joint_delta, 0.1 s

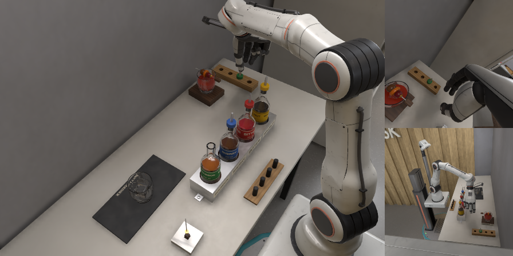R joints 28 16 90 -57 70 56, 562 -386 204, -2 0 -100, 4 -100 0, 34, tips 21 39 176, 34 94 178, 9 94 178, -14 57 94, -30 55 85. Torso joints 409. Base. Camera 118 483 916, 42 -52 -74, -79 -61 -3

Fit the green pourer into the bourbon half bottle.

R520572441503470515500t500500500i500500500m500500500r500500500l500500500
